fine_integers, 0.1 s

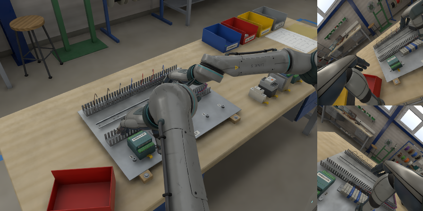R 647 -81 197, 16 3 -99, 96 -22 15, 93, tips 15 -10 122, 21 104 119, 4 105 123, -13 106 120, -28 102 98. L 550 171 259, -1 0 -100, -100 6 1, 93, tips 15 10 122, 21 -103 119, 4 -105 123, -13 -106 119, -28 -102 98. Camera 241 479 766, 48 -57 -67, -77 -64 0
64688,-8112,19748,23815,19147,2289,9310,1499,-1044,12206,2118,10385,11889,370,10535,12281,-1254,10553,11966,-2823,10158,9837,55049,17050,25902,21581,-22821,-112,9310,1497,971,12202,2126,-10342,11905,400,-10495,12289,-1256,-10560,11937,-2828,-10154,9840

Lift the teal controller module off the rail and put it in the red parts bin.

64017,-12267,21343,23838,19146,2205,9310,1503,-1099,12147,2111,10493,11873,375,10606,12275,-1248,10549,11972,-2820,10176,9783,58010,13906,22603,21047,-23380,48,9310,1498,969,12203,2127,-10340,11906,400,-10492,12290,-1256,-10561,11937,-2828,-10153,9841
